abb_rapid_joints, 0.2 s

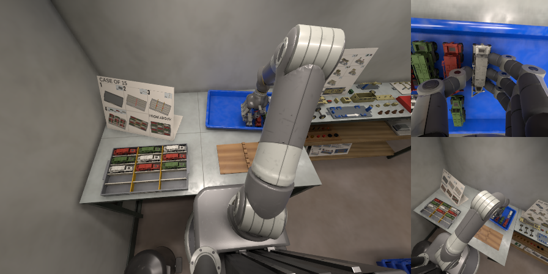R joints 19 37 1 100 -11 51 -116, 596 -168 53, 1 3 -100, 13 99 3, 24, tips 0 -25 176, 30 23 178, 0 22 179, -30 21 179. Torso joints 695. Base. Head -5 57. Camera 9 151 770, 54 -4 -84, -8 -100 0
MoveAbsJ [18.9,36.7,0.6,99.7,-11.2,51.1,-115.7], vmax, fine, tool0;
g_MoveTo 23.8;
Set_thumb [0.0,-25.1,176.3];
Set_index [30.3,22.7,178.0];
Set_middle [0.0,22.0,178.5];
Set_ring [-30.3,21.3,178.6];
Set_torso [694.9];
Set_base [0.0,0.0,0.0];
Set_head [-4.6,57.4];

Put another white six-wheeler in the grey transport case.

g_MoveTo 7.4;
Set_thumb [0.0,-11.1,170.3];
Set_index [30.3,16.8,176.1];
Set_middle [0.0,15.0,175.5];
Set_ring [-30.3,15.3,175.6];
